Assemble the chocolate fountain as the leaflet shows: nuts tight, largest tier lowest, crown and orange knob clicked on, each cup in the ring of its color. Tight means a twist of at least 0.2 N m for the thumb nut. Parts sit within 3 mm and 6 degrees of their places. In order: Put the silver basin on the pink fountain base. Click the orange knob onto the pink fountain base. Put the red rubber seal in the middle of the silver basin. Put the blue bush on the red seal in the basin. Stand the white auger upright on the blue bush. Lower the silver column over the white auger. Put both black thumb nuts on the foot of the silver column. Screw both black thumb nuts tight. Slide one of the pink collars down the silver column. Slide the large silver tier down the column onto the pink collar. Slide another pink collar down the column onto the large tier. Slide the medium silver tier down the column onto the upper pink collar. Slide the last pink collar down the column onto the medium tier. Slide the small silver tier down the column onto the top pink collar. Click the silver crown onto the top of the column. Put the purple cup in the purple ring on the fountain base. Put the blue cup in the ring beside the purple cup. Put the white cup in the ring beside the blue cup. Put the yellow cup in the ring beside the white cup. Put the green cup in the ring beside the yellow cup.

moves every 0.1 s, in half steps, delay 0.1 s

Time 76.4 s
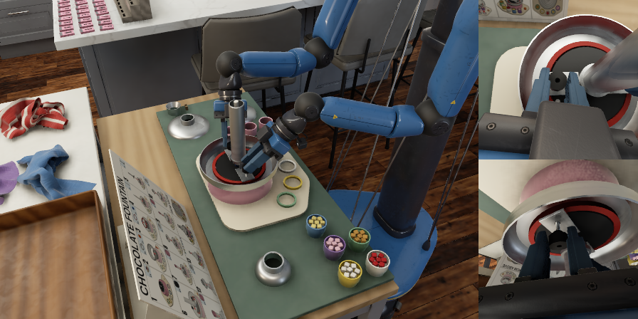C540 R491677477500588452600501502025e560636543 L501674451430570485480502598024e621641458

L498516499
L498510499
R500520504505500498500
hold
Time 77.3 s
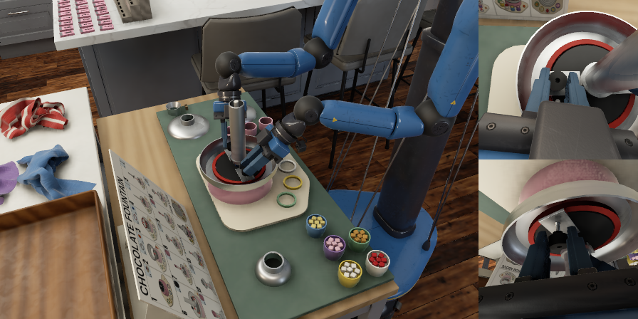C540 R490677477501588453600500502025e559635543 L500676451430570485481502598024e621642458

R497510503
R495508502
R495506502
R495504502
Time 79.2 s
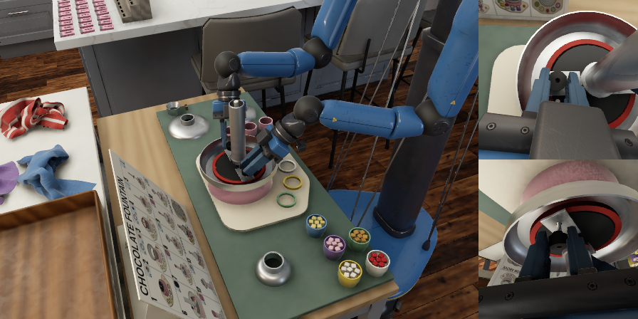C540 R490677477501589454600500502025e559635542 L500676451430570485481502598024e621642458

R506504502
R502504505
hold
R497502503
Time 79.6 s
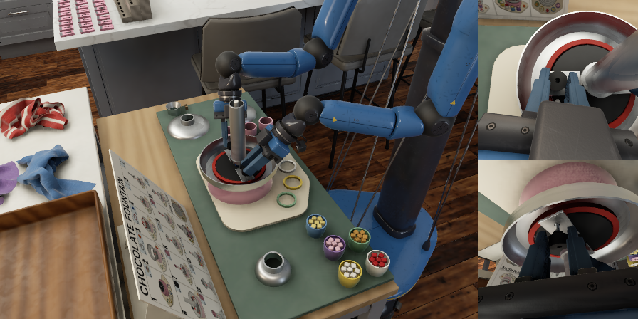C540 R491677478501589454600500502025e560636543 L500676451430570485481502598024e621642458

R494500500
R494500498
hold
R495498496
R497498497
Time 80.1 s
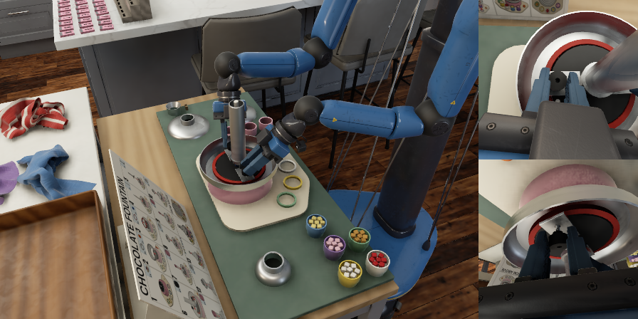C540 R491677478502589454600499503025e559635542 L500676451430570485481502598024e621642458

R499498497
hold
hold
R499504497
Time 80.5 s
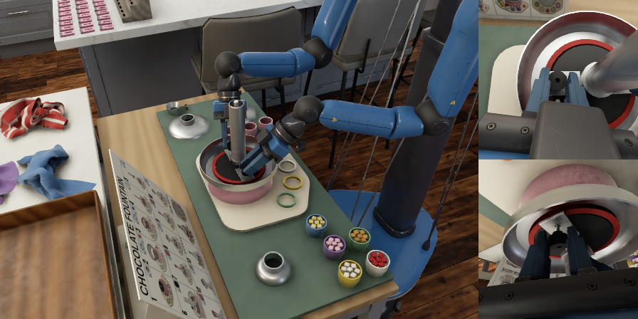C540 R491677478501589454600500502025e559635542 L500676451430570485481502598024e621642458

R499508497
R499510497
R497510497
hold
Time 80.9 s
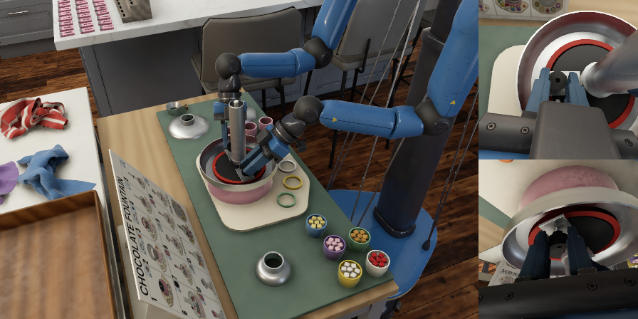C540 R491679478501589454600500502025e559636543 L500676451430570485481502598024e621641458

R498504495
hold
hold
R497504497493500502500
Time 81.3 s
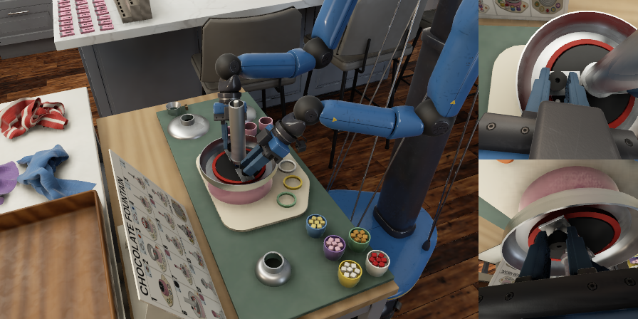C540 R491679478501589454600500502024e560636543 L500676451430570485481502598024e621641458

R497502497489500502500
R496500499487500501500
R496500499485500501510 L499502497500500500510
R498500499489502502509 L499502497500500500509
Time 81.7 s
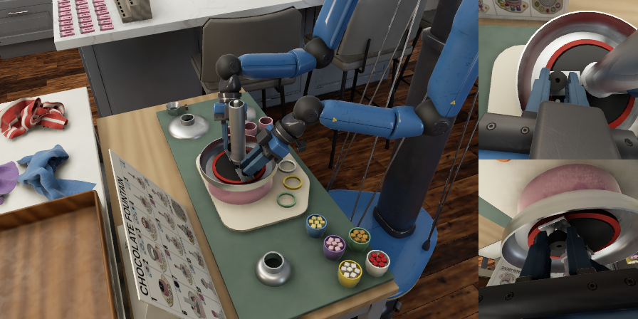C540 R491679478501585448600500503024e561636544 L500676451430570485481502598024e621642458

hold
hold
R498500499 L498502499
hold
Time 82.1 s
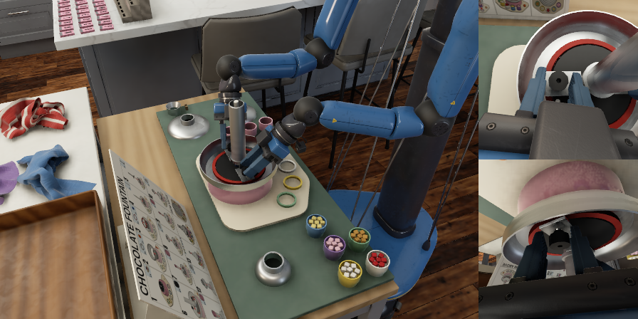C540 R490679478500584445600501502033e562637545 L500676450430570485481502598033e621642458

R500500500500496500500 L502498501501500496500
R502500501502478501500 L502502501505498482500
R500500500503458499500 L498508499508498469500
R499502497504430500500 L496512499511498461500
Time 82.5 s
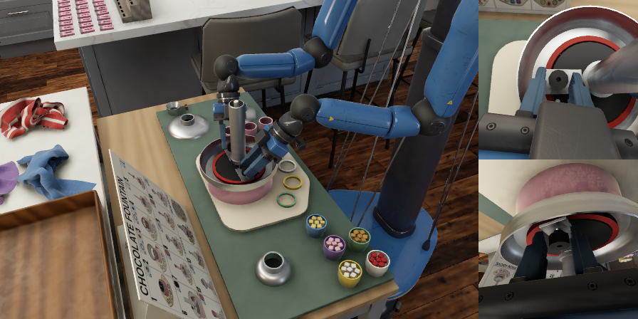C540 R491679478506584446599501514033e560636544 L501677451437576486480501598033e619641458

R499500497507406503500 L498512499511496461500
R500498500507396503500 L500506500507498477500
R500498500507396505500
R503496499504396506500
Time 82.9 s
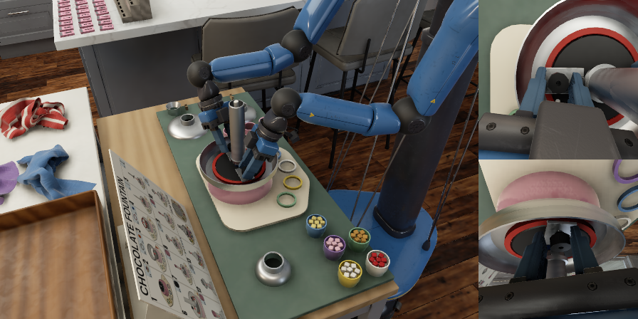C540 R490679478540587470559500581033e538621532 L500679450455589490478500598033e606639457

R504494500504398506500 L503496499500500500500
R502496501502418505500
R500500500500444504467 L500500500500500500467
R500502500501472503500
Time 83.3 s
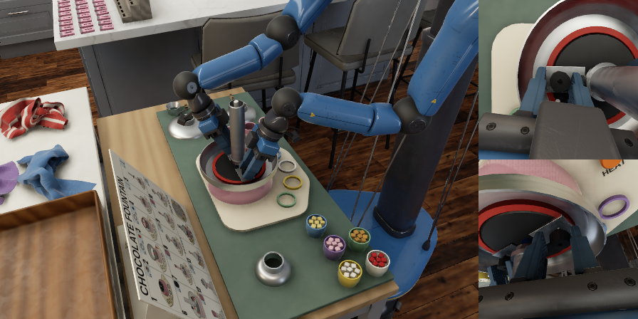C540 R491679477547589499501500600033e529608520 L500679450455589490478500598033e606639457

hold
hold
R501498498
hold
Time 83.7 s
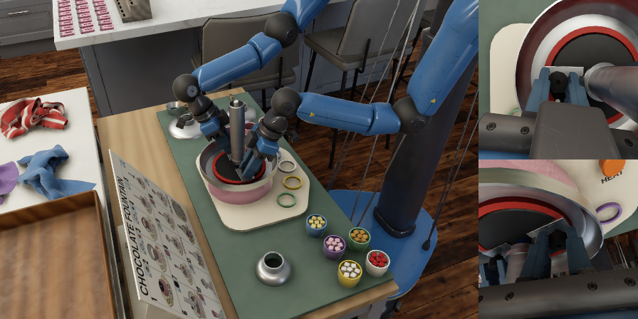C540 R491679478546589502498499600024e528606519 L500679451455589490479500598024e606639457

R501498498499504502500 L501500498500504500500
R501498498499522502500 L501500498500520500500
R501498498498544499500 L501500498500542500500
R501498498500568500500 L501500498500568500500
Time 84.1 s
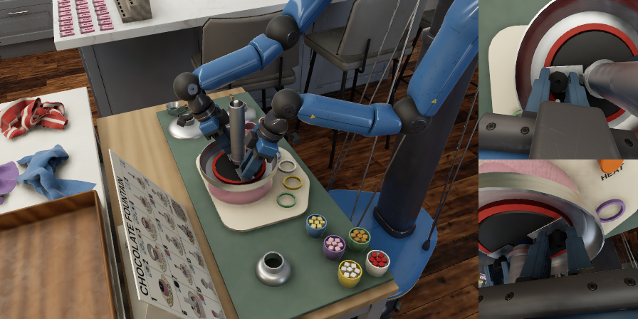C540 R491679478546589494515500599024e531611523 L500679451454589498495499600024e606639456

R501498496499586502500 L501500496500588500500
R501500496499596502500 L501500496500598500500
R500500496500602500500 L501500496498602499500
R500500496500606500500 L500502496498606499500
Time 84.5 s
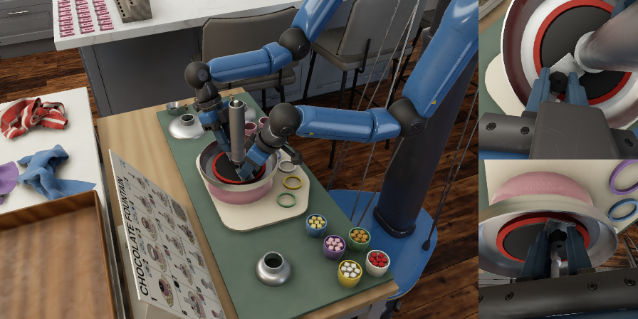C540 R491679478533589469569500572024e540623532 L500679451462589526554499584024e602638453

R500500496500608500500 L500502494500608500500
R498500495500610500500 L500502494499610502500
R498500495500608500500 L499502491499610502500
R498500495499606502500 L499502491497608501500
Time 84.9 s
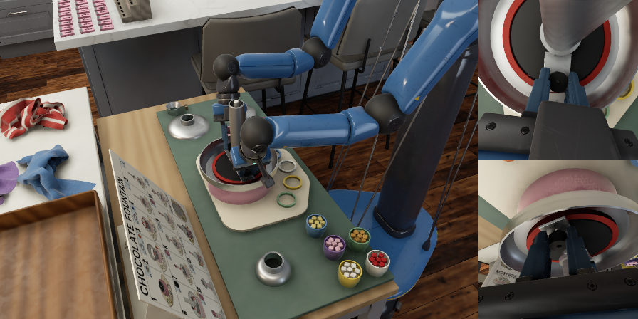C540 R491679478499589455600500498024e558635542 L501679452493588546599499516024e585630446

R496500494499604502500 L497502490497604501500
R496498494497590501500 L497502490499592502500
R495498496497568501500 L495500490499570502500
R495498496497544501510 L495500492499546502510
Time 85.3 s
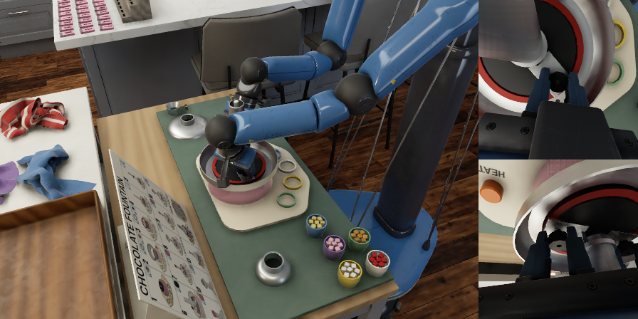C540 R491679478469589467573500432024e571639545 L502679452526588539584499446024e565615444

R495498496499520502509 L495500492499520502509
hold
hold
R498504499500500500500
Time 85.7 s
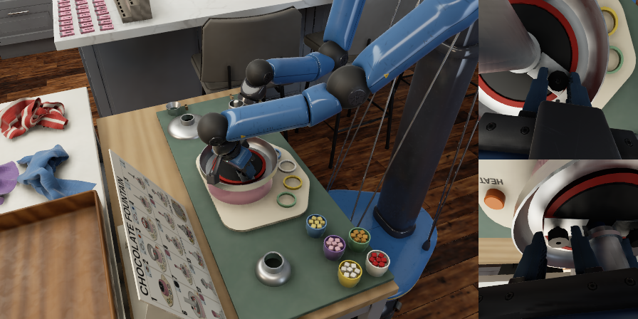C540 R490678477464589471563500422033e572639545 L501679450530589535576500435034e560610445

hold
R502500501500490500500 L499500502500492500500
R502500501500472500500 L501500503500474500500
R502500501500448500500 L502500501500448500500
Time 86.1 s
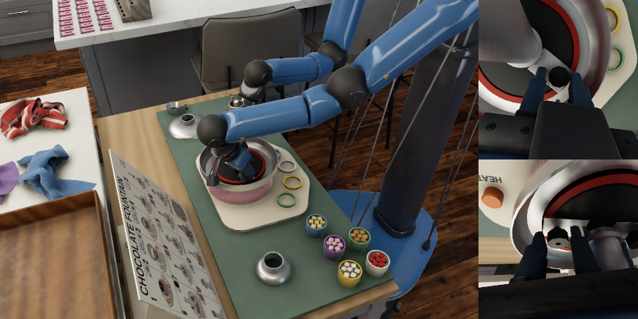C540 R490679477467589468570500429033e572639545 L501679451527589538581500442033e562612444

R500500500500422500500 L500500500500422500500
R501498498500406500500 L498500499500406500500
R503500499500398500500 L500500500500398500500
R502500501500396500500 L499500502500396500500
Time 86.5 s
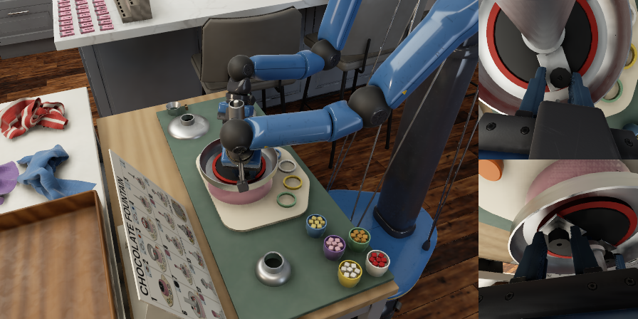C540 R490679477490589455598500478033e566638545 L500679450502589546600500495033e574623444

R499498502500396500500 L499500502500396500500
R499498502502396501500 L500500500500396500500
R502498501502396501500 L500500500502396501500
R502498501500396500500 L498500499502396501500
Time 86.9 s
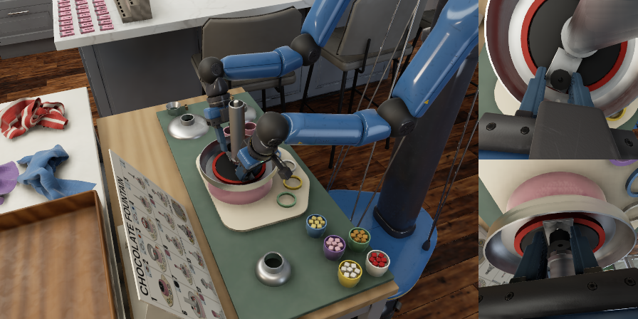C540 R491679477529589464578500562033e545627535 L500679451466589530566500575033e598636451

R500498500500398500500 L498500499500398500500
R500498500500406500500 L500500500500406500500
R502500501500428500500 L500500500499428502500
R502500501499452502467 L500500500499452502467
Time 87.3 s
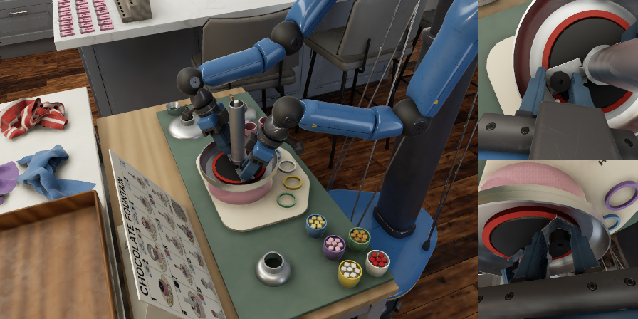C540 R491679477545588488526500597033e533615526 L500679450454589504509500600033e605639455

R499500502501476503500 L502498501502476501500
L502500501
R500500500500500500500
hold
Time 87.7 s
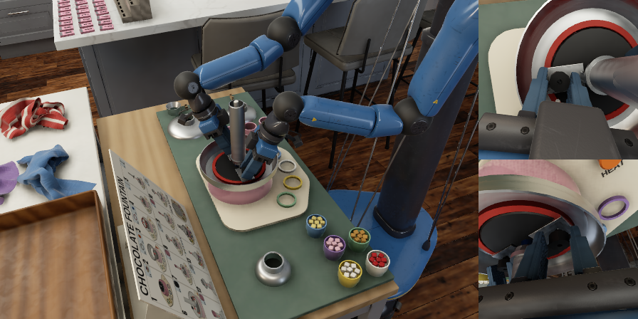C540 R491679478546589495510500599024e530610522 L500679451454589498493499600025e606639457

hold
R501500498500506500500 L500500496498506499500
R501500498500524500500 L499500497498524499500
R501500498500548500500 L499500497500546500500
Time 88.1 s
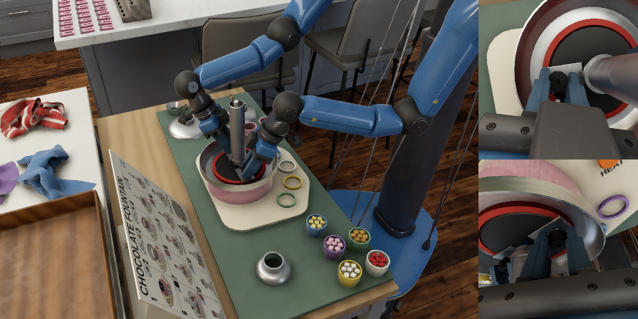C540 R491679478546589494515499599024e530611522 L500679451454589499498499600024e606639457

R501500498500574500500 L499500497500572500500
R499500497500592500500 L501500496498592499500
R500500496500600500500 L500502496498600499500
R500500496499604502500 L500502496498604499500
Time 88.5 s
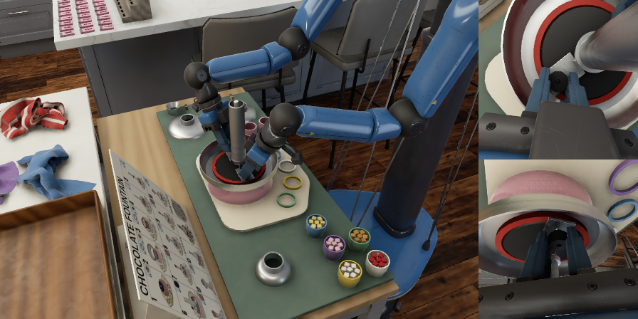C540 R491679478531589466574500567024e543626535 L500679451464589529561499579024e599637451

R500500496500604500500 L500502496498604499500
R498500495500604500500 L500502494500604500500
R498500495500604500500 L498502493499604502500
R498500495500604500500 L498502493499604502500
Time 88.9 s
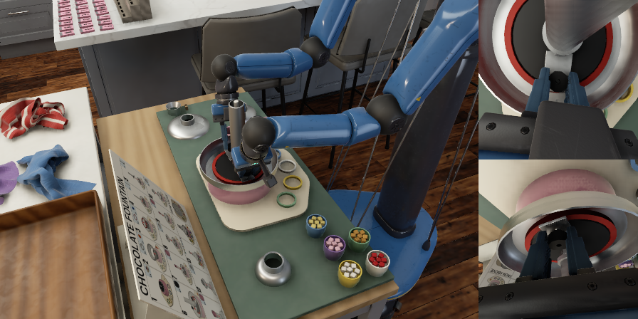C540 R491679478502589455600500503024e557634541 L501679452491588546598499521024e586631446

R497500497498602499500 L498502493499602502500
R497500497497596501500 L497502492499598502500
R497500497497576501500 L497502492499578502500
R495500496498552499500 L495500492499554502500
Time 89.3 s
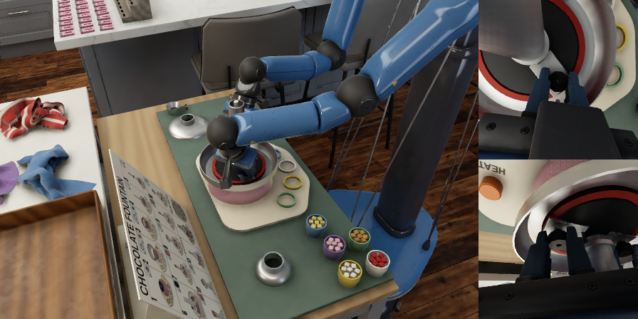C540 R491679478468589467572500431024e572639545 L502679451527588539583499445024e563613444

R495500496500528500500 L495500492499530502500
hold
hold
R497500497499500502510 L494500493499500502510
